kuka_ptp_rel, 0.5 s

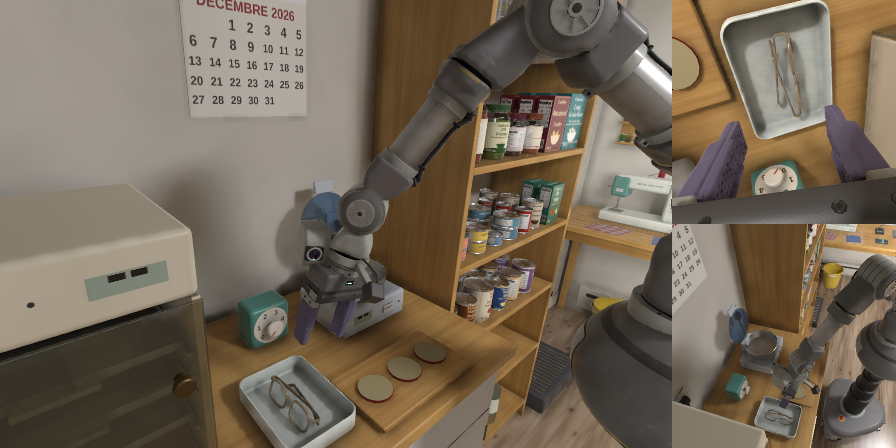R joints -46 47 -1 99 8 19 40, 433 410 1069, 18 22 -96, 1 97 22, 68. Torso joints 331. Camera 11 742 1439, 72 -62 -32, -64 -76 2

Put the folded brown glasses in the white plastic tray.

END
